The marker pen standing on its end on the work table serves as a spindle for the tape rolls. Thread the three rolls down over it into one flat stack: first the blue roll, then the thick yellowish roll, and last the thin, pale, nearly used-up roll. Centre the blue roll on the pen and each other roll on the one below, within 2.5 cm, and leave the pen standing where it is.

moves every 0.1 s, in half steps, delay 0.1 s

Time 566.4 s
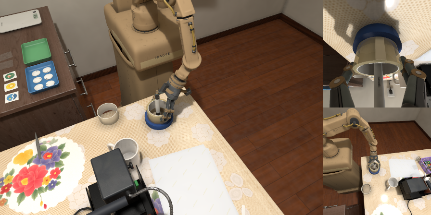C550 R493667388450584479539500408089t500448623i510553624m490552624e508573423

Rt500498500i500502500m500502500
Rt500493500i500506500m500506500
R499498499t500494500i500503500m500503500
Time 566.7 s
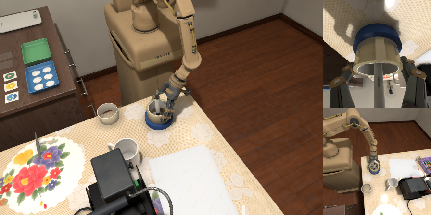C550 R493667388450584479539500408097t500444623i510557624m490555624e508573423

R499486499t500492499i500508499m500508499
R499470499
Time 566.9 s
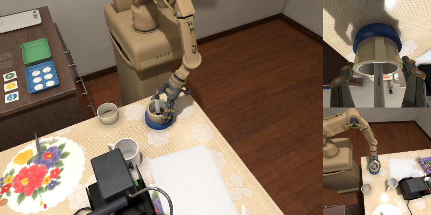C550 R493666388450584479539500408102t500441623i510558624m490557624e507572423

R494448500i500503500m500504500
R486432500500502500500m500501500
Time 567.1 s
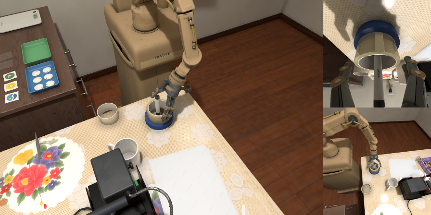C550 R493660388450584478540500408106t500438622i510562623m490561623e506568425

R467430499500504500500
R446436501
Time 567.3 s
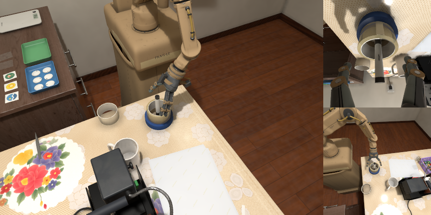C550 R490653388451584479539499408106t500438622i510562623m490561623e503561427

R425462503500504503500
R410492501500504503500
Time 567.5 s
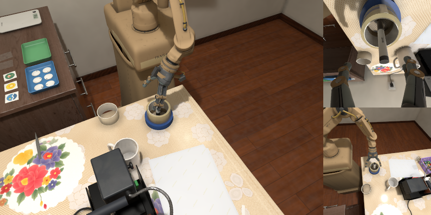C550 R482648389450584479538499407106t500438622i510561623m490561623e498556428

R407512501
R408526503500504500500
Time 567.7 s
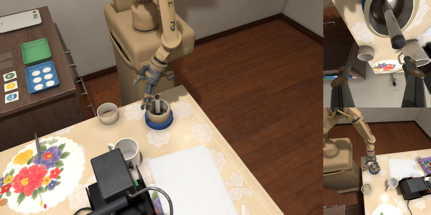C550 R469650389450584480537499407106t500438622i510561624m490561623e492555427

R408532503
R408534503500502503500
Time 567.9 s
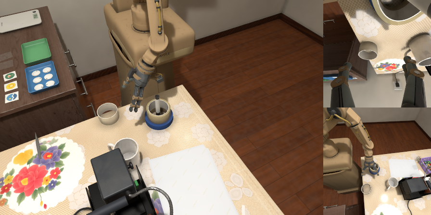C550 R461652389450584480536499407106t500438622i510561624m490561623e486557424

R415536504500502503500
R422536503
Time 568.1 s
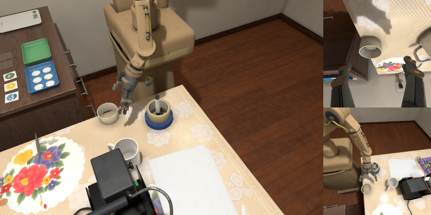C550 R450657390449584481535500406106t500438622i510561624m490561623e480560422

R441534501500502500500
R463532501
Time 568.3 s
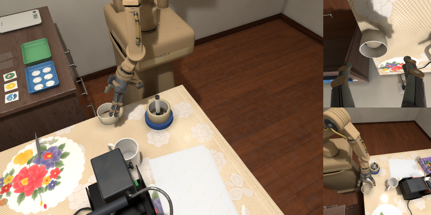C550 R444661390450584481534500406106t500438622i510561624m490561623e475563420

R483520500
hold
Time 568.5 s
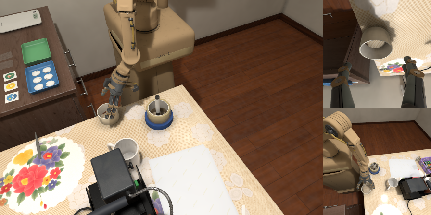C550 R443662390449584481534500406106t500438622i510561624m490561623e473565419

hold
R499516499500502503500t500503501i500499500m500498500
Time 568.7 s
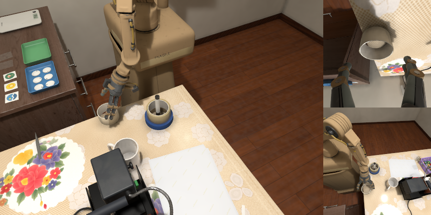C550 R443662390449584481534500406106t500438622i510561624m490561623e473565419

R499534499t500506501i500496500m500495500
R501540499t500506500
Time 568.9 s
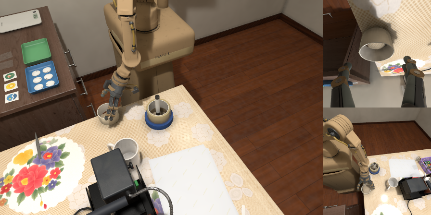C550 R442666390448583482533500406104t500440623i510560624m490559624e474568417

R501538499i500496500m500496500
R499532499t500502500i500499500
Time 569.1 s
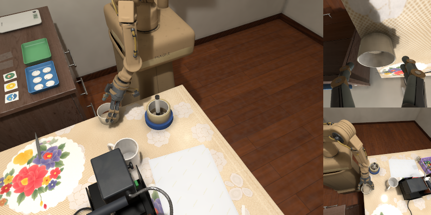C550 R443671390448583482533500406098t500444622i510557624m490556623e474572416

R499524499t500513503i500490502m500489502
R500512500t500500501i500499500m500499500
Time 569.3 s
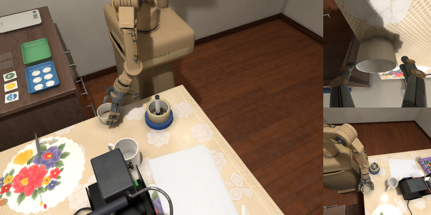C550 R442674390448583482533500406088t500449624i510553625m490551624e473575415

Rt500510501i500492501m500492501
Rt500494498i500503499m500505499
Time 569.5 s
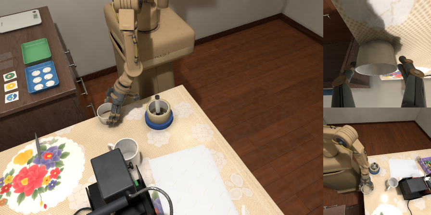C550 R443674390448583482533500406084t500451624i510551625m490549624e474575415

Ri500503499
Rt500496498i500502498m500501498
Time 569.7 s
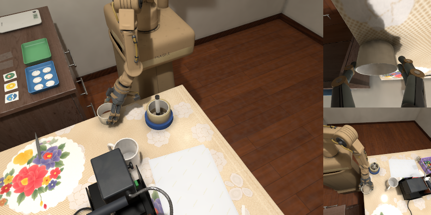C550 R443674390448584482533500406093t500446623i510553624m490553624e474575415

Rt500506499i500494499m500492499
Rt500512499i500490499m500490499
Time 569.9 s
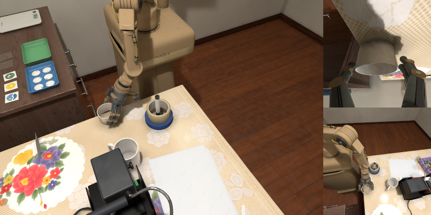C550 R443674390448584482533500406088t500448622i510552623m490550623e473575415

Rt500505500i500490500m500495500
Ri500495500m500495500
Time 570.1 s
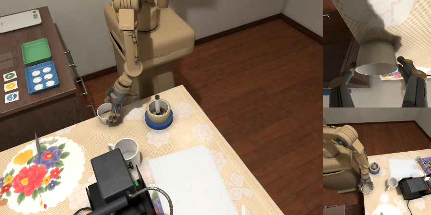C550 R443674390448584482533500406077t500454622i510546623m490546623e473575415

Rt500501501i500496501m500494501
Rt500518500i500486500m500484500
